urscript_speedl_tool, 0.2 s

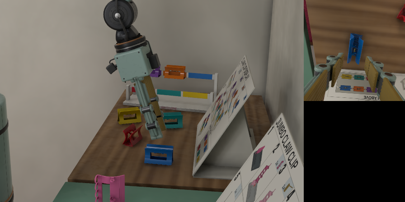R 21 495 1373, 30 95 -4, 18 -1 98, 52. Camera 1386, 0 29 96, 100 -1 0

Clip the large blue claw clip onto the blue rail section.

speedl(in_tool([0.000, 0.000, 0.000, 0.00, 0.00, 0.00]), a=5)
rq_move(179)
